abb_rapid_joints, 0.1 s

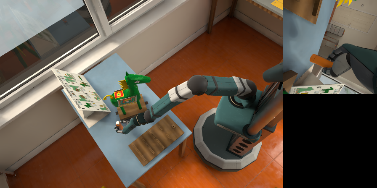R joints -42 51 87 -28 -74, 644 489 831, 90 3 -43, -4 100 -1, 21, tips 16 26 124, 21 63 126, 4 61 125. Torso joints 508. Base. Camera 123 714 2108, 35 -33 -88, -85 -51 -14
MoveAbsJ [-42.0,50.9,87.4,-28.0,-74.3], vmax, fine, tool0;
g_MoveTo 21.3;
Set_thumb [15.7,26.0,124.0];
Set_index [21.4,63.3,125.5];
Set_middle [4.1,61.5,125.2];
Set_torso [508.2];
Set_base [0.0,0.0,0.0];

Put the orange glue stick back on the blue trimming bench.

MoveAbsJ [-41.4,56.2,77.8,-23.8,-73.9], vmax, fine, tool0;
g_MoveTo 6.5;
Set_thumb [17.2,42.2,119.9];
Set_index [20.8,51.6,122.5];
Set_middle [4.8,57.8,123.1];
